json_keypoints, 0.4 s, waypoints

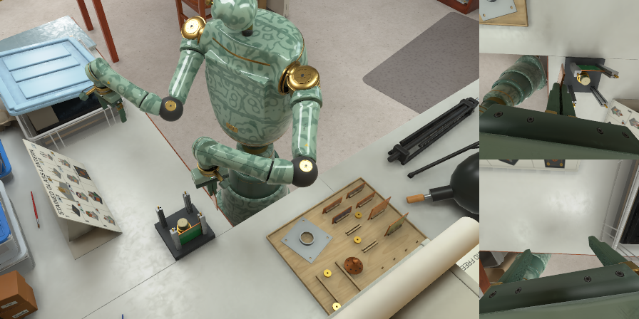R 408 -398 1041, 0 0 -100, 0 -100 0, 110. L 443 168 1042, -1 0 -100, 89 -45 -1, 2. Base. Camera 958 755 2142, -48 -42 -77, -64 77 -2
{"right": {"points": [408.0, -397.4, 1161.2, 408.0, -332.6, 1041.1, 408.0, -462.6, 1041.3]}, "left": {"points": [443.5, 168.2, 1161.8, 452.4, 163.0, 1041.7, 432.7, 172.9, 1041.8]}, "base": [0.0, 0.0, 0.000]}

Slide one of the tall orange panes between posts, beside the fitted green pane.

{"right": {"points": [407.8, -397.7, 1161.2, 407.9, -332.7, 1041.2, 407.8, -462.7, 1041.2]}, "left": {"points": [484.5, 114.2, 1164.8, 494.3, 111.0, 1044.9, 475.1, 116.5, 1044.8]}}
